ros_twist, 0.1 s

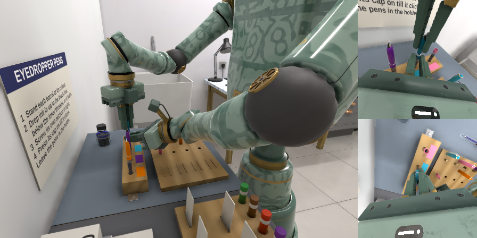R 470 -57 125, 1 0 -100, -83 -56 0, 9. L 464 -52 84, 76 -55 -33, -58 -81 1, 11. Base. Camera 451 496 367, -23 -89 -39, -97 25 0

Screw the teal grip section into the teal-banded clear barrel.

right_twist: {linear: {x: -0.002, y: 0.000, z: 0.000}, angular: {x: 0.03, y: 0.09, z: 2.15}}
right_gripper: {position: 0.024}
left_twist: {linear: {x: 0.000, y: 0.000, z: 0.000}, angular: {x: 0.00, y: 0.00, z: 0.00}}
left_gripper: {position: 0.000}
cmd_vel: {linear: {x: 0.000, y: 0.000}, angular: {z: 0.00}}
